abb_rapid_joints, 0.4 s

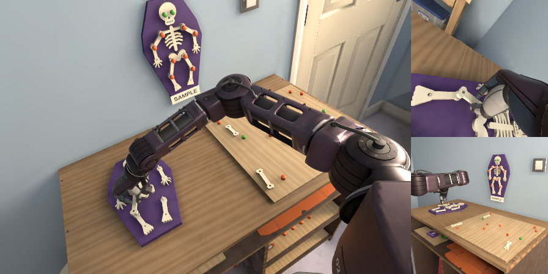R joints 93 50 -108 86 73 -44 34, 599 -233 47, -3 -1 -100, 98 21 -3, 3, tips 12 27 104, 14 48 105, 5 37 60, -8 34 53, -18 33 48. Torso joints 603. Base. Camera 270 109 640, 16 -70 -69, -99 -10 -13
MoveAbsJ [92.9,50.5,-107.6,86.3,73.0,-43.5,33.7], vmax, fine, tool0;
g_MoveTo 3.4;
Set_thumb [12.5,26.5,104.5];
Set_index [13.6,48.3,105.4];
Set_middle [5.5,36.8,59.5];
Set_ring [-8.3,34.3,53.0];
Set_little [-17.9,33.0,48.1];
Set_torso [603.1];
Set_base [0.0,0.0,0.0];

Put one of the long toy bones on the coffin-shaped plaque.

MoveAbsJ [91.7,50.2,-107.7,85.8,72.1,-42.5,34.2], vmax, fine, tool0;
g_MoveTo 0.0;
Set_thumb [12.1,28.6,104.4];
Set_index [13.6,45.3,104.4];
Set_middle [5.4,36.6,58.9];
Set_little [-17.6,32.9,48.2];
